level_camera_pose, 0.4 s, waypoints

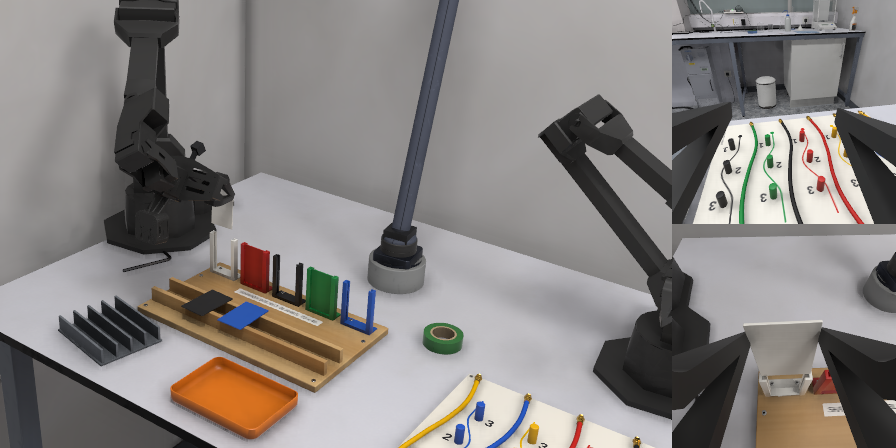R -164 554 1294, 50 55 66, 82 -6 -57, 44. L 454 522 876, -68 10 -73, -72 8 69, 66. Camera 720, 2 42 91, 100 -5 0
R459638574550555566582494443044 L614631469432510427428508569066

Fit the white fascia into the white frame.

R459640574551554568582494443039
